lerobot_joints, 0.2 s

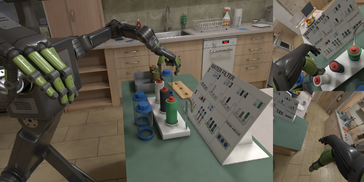R joints 38 111 7 116 112 -88 27, 309 -382 463, 0 0 -100, 100 0 0, 96, tips 15 -12 123, 21 106 124, 4 106 125, -13 107 122, -28 104 102. L joints 111 68 -107 116 65 -68 63, 493 301 242, 1 -1 -100, -99 -15 -1, 58, tips 15 -10 124, 23 -83 125, 6 -83 126, -10 -41 66, -21 -39 59. Torso joints 439. Base. Camera 543 -652 595, -21 88 -42, 98 19 -9
{"right_j1.pos": 37.6, "right_j2.pos": 110.8, "right_j3.pos": 7.3, "right_j4.pos": 116.5, "right_j5.pos": 112.1, "right_j6.pos": -87.5, "right_j7.pos": 27.2, "right_grip.pos": 100, "right_thumb_x.pos": 14.9, "right_thumb_y.pos": -12.0, "right_thumb_z.pos": 123.1, "right_index_x.pos": 21.1, "right_index_y.pos": 105.6, "right_index_z.pos": 124.2, "right_middle_x.pos": 3.9, "right_middle_y.pos": 106.3, "right_middle_z.pos": 125.3, "right_ring_x.pos": -12.5, "right_ring_y.pos": 106.7, "right_ring_z.pos": 121.6, "right_little_x.pos": -28.2, "right_little_y.pos": 104.4, "right_little_z.pos": 102.2, "left_j1.pos": 110.8, "left_j2.pos": 67.5, "left_j3.pos": -107.0, "left_j4.pos": 116.3, "left_j5.pos": 65.4, "left_j6.pos": -68.4, "left_j7.pos": 63.1, "left_grip.pos": 60, "left_thumb_x.pos": 15.1, "left_thumb_y.pos": -10.2, "left_thumb_z.pos": 124.5, "left_index_x.pos": 23.3, "left_index_y.pos": -83.0, "left_index_z.pos": 125.5, "left_middle_x.pos": 5.8, "left_middle_y.pos": -83.0, "left_middle_z.pos": 125.7, "left_ring_x.pos": -10.2, "left_ring_y.pos": -40.7, "left_ring_z.pos": 66.0, "left_little_x.pos": -21.2, "left_little_y.pos": -38.8, "left_little_z.pos": 59.5, "t1.pos": 439.0, "forward.pos": 0.0, "left.pos": 0.0, "turn_left.pos": 0.0}

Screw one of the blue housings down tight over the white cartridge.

{"right_j1.pos": 37.5, "right_j2.pos": 110.8, "right_j3.pos": 7.3, "right_j4.pos": 116.5, "right_j5.pos": 112.1, "right_j6.pos": -87.5, "right_j7.pos": 27.3, "right_grip.pos": 100, "right_thumb_x.pos": 14.9, "right_thumb_y.pos": -12.0, "right_thumb_z.pos": 123.1, "right_index_x.pos": 21.1, "right_index_y.pos": 105.6, "right_index_z.pos": 124.3, "right_middle_x.pos": 3.9, "right_middle_y.pos": 106.3, "right_middle_z.pos": 125.3, "right_ring_x.pos": -12.6, "right_ring_y.pos": 106.7, "right_ring_z.pos": 121.6, "right_little_x.pos": -28.2, "right_little_y.pos": 104.3, "right_little_z.pos": 102.2, "left_j1.pos": 110.4, "left_j2.pos": 74.1, "left_j3.pos": -106.1, "left_j4.pos": 114.2, "left_j5.pos": 65.0, "left_j6.pos": -69.5, "left_j7.pos": 60.0, "left_grip.pos": 61, "left_thumb_x.pos": 15.3, "left_thumb_y.pos": -9.9, "left_thumb_z.pos": 124.4, "left_index_x.pos": 23.3, "left_index_y.pos": -84.0, "left_index_z.pos": 125.4, "left_middle_x.pos": 5.8, "left_middle_y.pos": -82.9, "left_middle_z.pos": 125.6, "left_ring_x.pos": -10.3, "left_ring_y.pos": -40.8, "left_ring_z.pos": 65.8, "left_little_x.pos": -21.5, "left_little_y.pos": -39.5, "left_little_z.pos": 58.7, "t1.pos": 438.9, "forward.pos": 0.0, "left.pos": 0.0, "turn_left.pos": 0.0}
